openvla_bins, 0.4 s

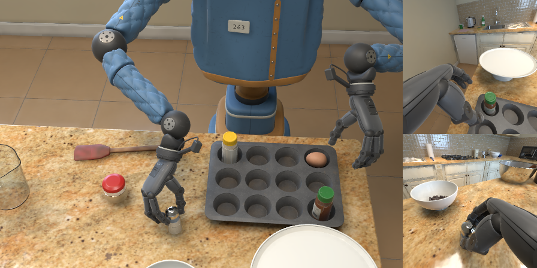R -74 198 1229, 34 88 32, -82 45 -36, 29, tips 16 21 123, 25 65 125, 6 67 124, -14 60 121. L 344 41 1189, -36 79 49, -55 -60 58, 69, tips 17 -4 124, 27 -90 125, 6 -89 125, -16 -90 121. Camera 2033, -3 -66 -75

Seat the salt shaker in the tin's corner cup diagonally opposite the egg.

163 95 112 128 118 117 36 129 132 127 127 125 127 128 126 127 128 128 128 128 128 128 128 128 128 184 128 128 128 128 128 128 128 128 128 128 128 128
